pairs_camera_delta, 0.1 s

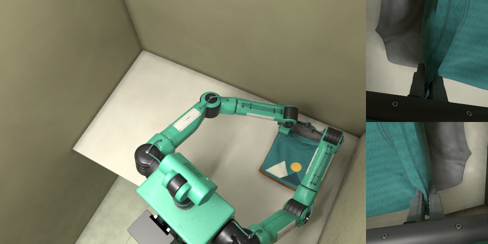R 701 123 1716, 21 29 94, 47 -87 16, 7. L 528 46 1781, 17 37 91, -48 84 -26, 7. Base. Camera 1792, -13 -43 -89

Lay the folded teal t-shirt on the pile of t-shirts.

R: position x=+7 y=-2 z=+14 rotation rx=-3.2 ry=-1.4 rz=+1.2 grip=-7 | L: position x=+7 y=-3 z=+14 rotation rx=-1.8 ry=-0.9 rz=+0.7 grip=-3 | base forward=+0 left=+0 turn_left=+0.0
